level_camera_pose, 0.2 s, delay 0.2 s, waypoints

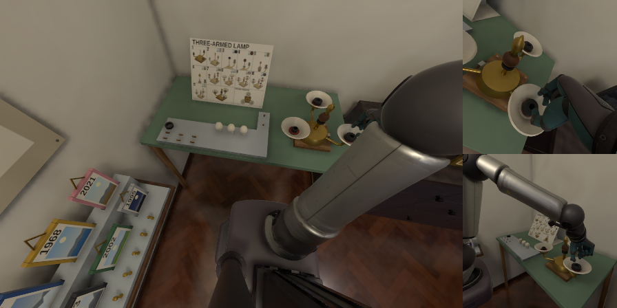R 508 493 390, 0 100 0, 14 0 99, 25, tips 18 28 117, 17 81 129, 5 55 108, -10 40 66, -22 39 59. Base. Camera 1427, 0 87 50, 100 0 0
R627623348500600500514500599025t500500500i500500500m500500500r500500500l500500500 B500500500

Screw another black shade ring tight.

R627623348500600500514500599095t497461506i506525495m501547518r500500501
